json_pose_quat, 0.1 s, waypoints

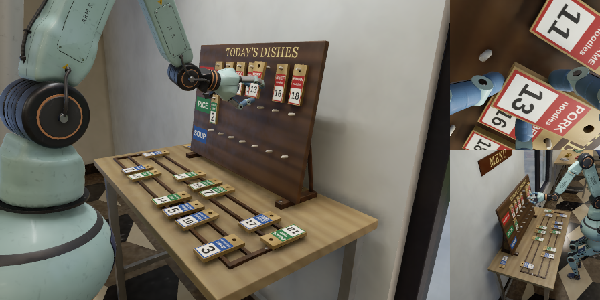R 564 113 1093, 97 0 -22, 22 0 97, 48, tips 0 -30 145, 29 16 146, -29 16 146. Base. Camera -85 -668 1201, 54 79 -29, 82 -57 1
{"arm": {"position": [0.564, 0.113, 1.093], "rotation": [0.440, 0.551, 0.554, 0.442], "gripper": 0.048, "thumb": [0.000, -0.030, 0.145], "index": [0.029, 0.016, 0.146], "middle": [-0.029, 0.016, 0.146]}, "base": [0.000, 0.000, 0.000]}

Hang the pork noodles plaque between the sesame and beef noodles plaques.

{"arm": {"position": [0.565, 0.114, 1.092], "gripper": 0.033, "thumb": [0.000, -0.020, 0.142], "index": [0.010, 0.009, 0.139], "middle": [-0.008, 0.010, 0.139]}}
